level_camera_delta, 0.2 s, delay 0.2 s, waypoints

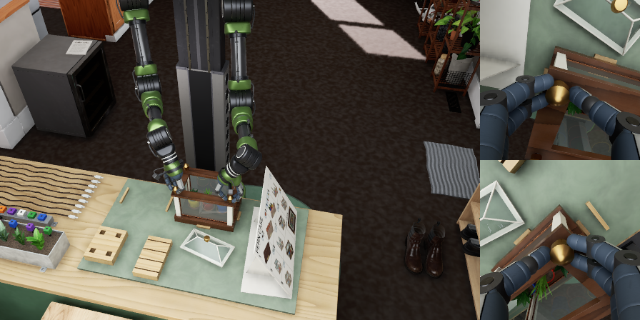R -245 1271 1162, -1 100 2, -65 -2 76, 17, tips 0 -17 144, 12 16 146, -12 17 146. L -26 1271 1114, 1 100 0, -100 1 2, 16, tips 0 17 144, 12 -15 146, -12 -18 147. Base. Camera 2301, 1 69 72, 100 -1 0

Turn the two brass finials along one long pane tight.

R501499500499517499486t500510497i500493498m500491497 L500499500500518501485t500488496i500508497m500512496 B500500500
